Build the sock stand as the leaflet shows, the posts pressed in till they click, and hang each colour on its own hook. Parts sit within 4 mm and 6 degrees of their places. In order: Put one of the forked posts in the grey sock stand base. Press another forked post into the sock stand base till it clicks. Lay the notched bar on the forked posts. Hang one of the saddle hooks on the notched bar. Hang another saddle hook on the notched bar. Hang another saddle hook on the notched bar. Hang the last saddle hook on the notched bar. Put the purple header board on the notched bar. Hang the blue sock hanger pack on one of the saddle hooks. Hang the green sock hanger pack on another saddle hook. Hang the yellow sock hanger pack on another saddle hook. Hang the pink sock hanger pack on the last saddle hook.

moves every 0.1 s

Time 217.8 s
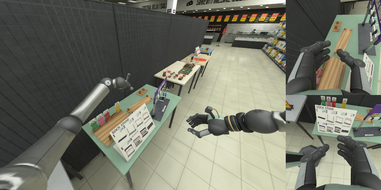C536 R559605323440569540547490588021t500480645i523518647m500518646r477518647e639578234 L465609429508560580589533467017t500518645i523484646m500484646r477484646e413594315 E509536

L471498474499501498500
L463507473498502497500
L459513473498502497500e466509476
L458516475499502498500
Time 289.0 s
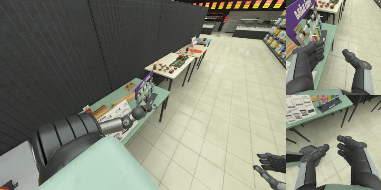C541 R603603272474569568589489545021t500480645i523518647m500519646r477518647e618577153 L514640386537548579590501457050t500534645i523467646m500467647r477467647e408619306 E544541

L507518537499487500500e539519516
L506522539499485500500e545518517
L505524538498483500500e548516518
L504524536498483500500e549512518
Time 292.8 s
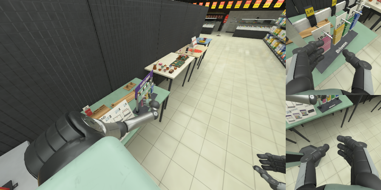C541 R603603272474569568589489545021t500480645i523518647m500519646r477518647e617577153 L512671425481555581597500523050t500534645i523467646m500467647r477467647e462628321 E544541

L519489470e508500500
L519486464e509500500
L517485464e511498502
L512487471e513497503
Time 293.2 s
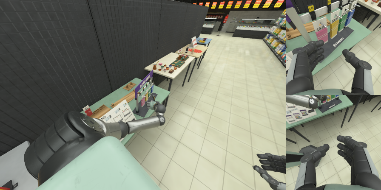C541 R603603272474569568589489545021t500480645i523518647m500519646r477518647e617577153 L520666410482556581597499523050t500534645i523467646m500467647r477467647e464628321 E544541

L509490477e514499500
L510491481e522507485
L511491481e534517460
L509491478e538518448
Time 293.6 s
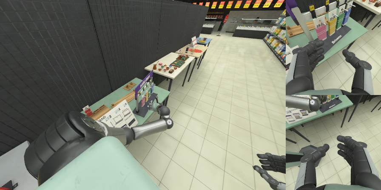C541 R603603272474569568589489545021t500480645i523518647m500519646r477518647e617577152 L525662401482556581597499522050t500534645i523467646m500467647r477467647e472631313 E544541

L507491476500499501500e535513452
L504493484e524506470
L500497494e513502486
hold
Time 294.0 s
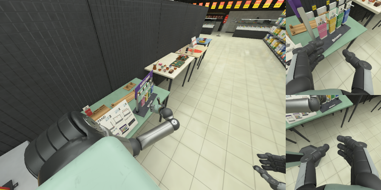C541 R602603272474569568589489545021t500480645i523518647m500519646r477518647e617577154 L526660397481556581597500523050t500534645i523467646m500467647r477467647e481635299 E544541

hold
hold
L499499499
hold
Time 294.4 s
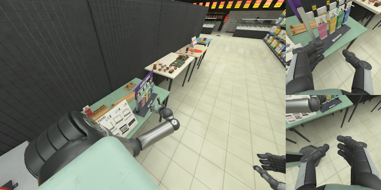C541 R603603272474569568589489545021t500480645i523518647m500519646r477518647e617577153 L527660396481556581597500523050t500534645i523467646m500467647r477467647e482635298 E544541

hold
hold
hold
hold
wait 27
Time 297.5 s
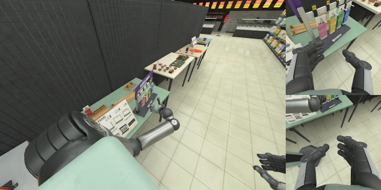C541 R603603272474569568589489545021t500480645i523518647m500519646r477518647e617577153 L527660396481556581597500523050t500534645i523467646m500467647r477467647e482635299 E544541

L497497514e509497501
L495494528499499500500e517493502
L494492537499499499500e518490509
L493491541499500499500
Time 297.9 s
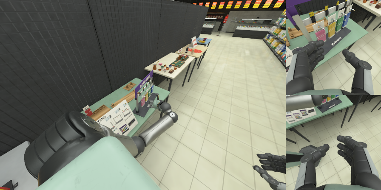C541 R603603272474569568589489545021t500480645i523518647m500519646r477518647e617577153 L525658409480557580597500524050t500534645i523467646m500467647r477467647e487633300 E544541

L492491543
L491490545499499499500
L491492543
L490494542
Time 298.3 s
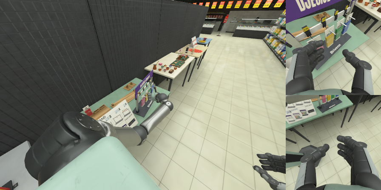C541 R602603272474569568589489545021t500480645i523518647m500519646r477518647e617577153 L522655428480558579597500525050t500534645i523467646m500467647r477467647e490626312 E544541

L487500538499500500500
L483505535
L483508527
L486508517
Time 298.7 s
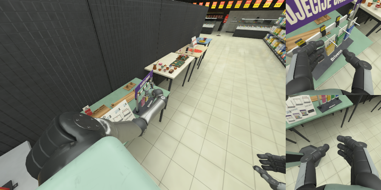C541 R602603271474569568589489545021t500480645i523518647m500519646r477518647e617577152 L516657442479559578597500526050t500534645i523467646m500467647r477467647e490621320 E544541

L492504508
hold
L498499499
hold
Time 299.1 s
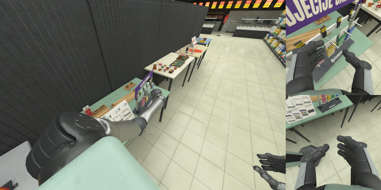C541 R602603271474569568589489545021t500480645i523518647m500519646r477518647e617577153 L515658443479558578597500526050t500534645i523467646m500467647r477467647e490620322 E544541

hold
L499499500
hold
L497500500
L495502500500501500500
L494503501e493502502
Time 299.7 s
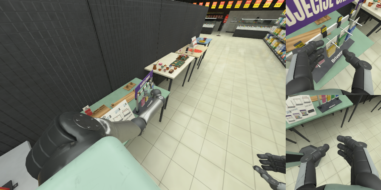C541 R602603271474569568589489545021t500480645i523518647m500519646r477518647e617577153 L514659444480558579597500525050t500534645i523467646m500467647r477467647e489621321 E544541

L494502501e494501502
L494501502
L495500502
L496500501
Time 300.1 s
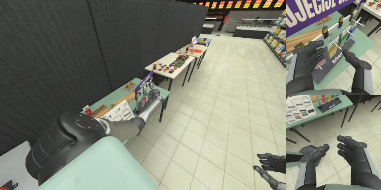C541 R602603271474569568589489545021t500480645i523518647m500519646r477518647e617577153 L512659445480558579597500525050t500534645i523467646m500467647r477467647e487621322 E544541

hold
hold
hold
hold
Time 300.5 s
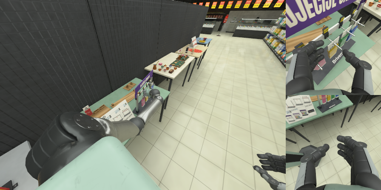C541 R602603271474569568589489545021t500480645i523518647m500519646r477518647e617577153 L512659445480558579597500525050t500534645i523467646m500467647r477467647e487621322 E544541

hold
hold
hold
L505495495
L512492489
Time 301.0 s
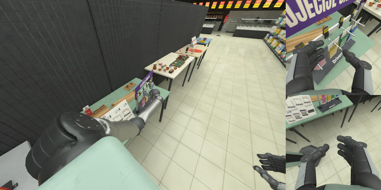C541 R602603271474569568589489545021t500480645i523518647m500519646r477518647e617577153 L513659444480558579597500525050t500534645i523467646m500467647r477467647e487621322 E544541

L519489482
L522489476
L522491471
L520495467
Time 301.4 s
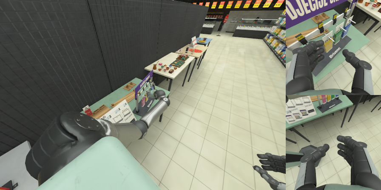C541 R602603271474569568589489545021t500480645i523518647m500519646r477518647e617577153 L522655434480559579597500524050t500534645i523467646m500467647r477467647e491623317 E544541

L516498464e504508482
L512501461e501510480
L508503460500500500500e500511478
L506504461e500511478
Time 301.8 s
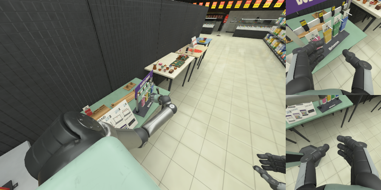C541 R602603272474569568589489545021t500480645i523518647m500519646r477518647e617577153 L528655418481558579597500524050t500534645i523467646m500467647r477467647e492628308 E544541

L506505462e502509476
L505505464e508507471
L504503472e512504471
L502502480e512502477
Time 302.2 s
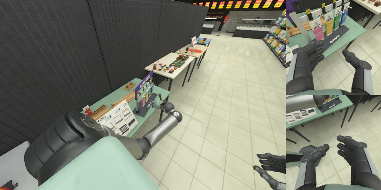C541 R602603272474569568589489545021t500480645i523518647m500519646r477518647e617577153 L531657403481558579597500524050t500534645i523467646m500467647r477467647e494631296 E544541

L500501489e507500487
L499500496
hold
hold
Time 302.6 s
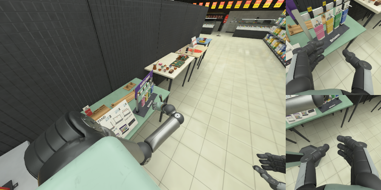C541 R602603272474569568589489545021t500480645i523518647m500519646r477518647e617577153 L531658400480558579597500524050t500534645i523467646m500467647r477467647e495632292 E544541

hold
hold
hold
hold
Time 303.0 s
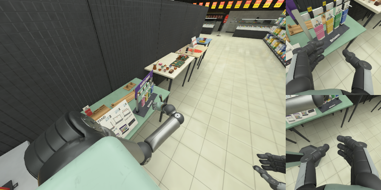C541 R602603272474569568589489545021t500480645i523518647m500519646r477518647e617577153 L531658400480558579597500524050t500534645i523467646m500467647r477467647e495631292 E544541

hold
L498500500
hold
hold
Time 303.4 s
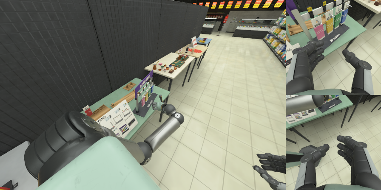C541 R602603272474569568589489545021t500480645i523518647m500519646r477518647e617577153 L531658400480558579597500524050t500534645i523467646m500467647r477467647e495631292 E544541

done
